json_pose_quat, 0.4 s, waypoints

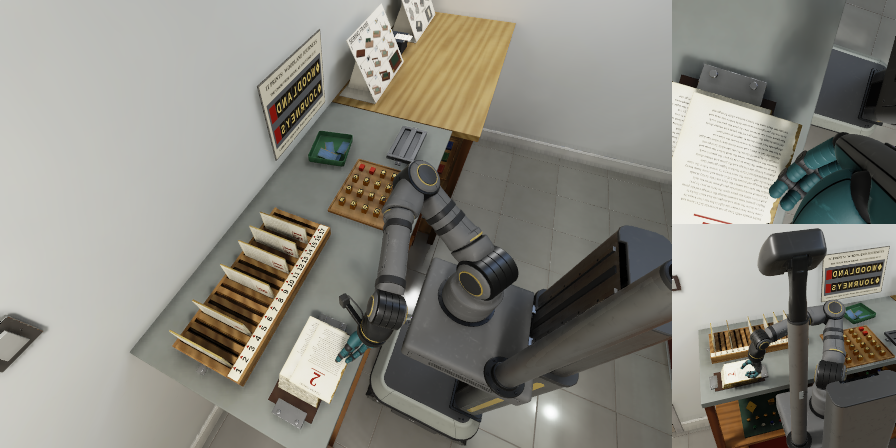R 295 287 108, 43 69 -58, -29 -50 -82, 22, tips 13 22 105, 17 57 105, 4 57 105. Base. Camera 206 451 887, 28 -52 -81, -90 -43 -4
{"arm": {"position": [0.295, 0.287, 0.108], "rotation": [0.441, -0.856, 0.236, -0.132], "gripper": 0.022, "thumb": [0.013, 0.022, 0.105], "index": [0.017, 0.057, 0.105], "middle": [0.004, 0.057, 0.105]}, "base": [0.000, 0.000, 0.000]}

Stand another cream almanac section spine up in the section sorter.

{"arm": {"position": [0.275, 0.285, 0.108], "rotation": [0.470, -0.836, 0.246, -0.139], "middle": [0.004, 0.057, 0.106]}}
